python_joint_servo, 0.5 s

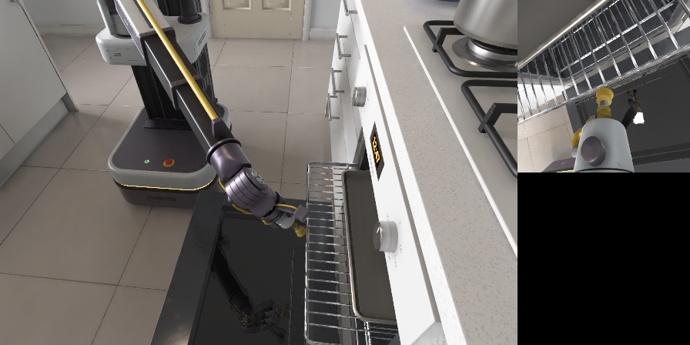R joints -36 77 177 177 39 -57 126, 703 611 -10, 0 66 -75, 96 -20 -18, 40. Torso joints 382. Camera 1127 576 623, -69 -10 -72, -12 99 -3
arm.servo_j([-0.637, 1.348, 0.177, 0.177, 0.684, -0.993, 2.199])
arm.gripper.move(0.040)
torso.move(0.382)

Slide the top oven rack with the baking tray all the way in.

arm.servo_j([-0.714, 1.333, 0.205, 0.205, 0.878, -0.873, 2.126])
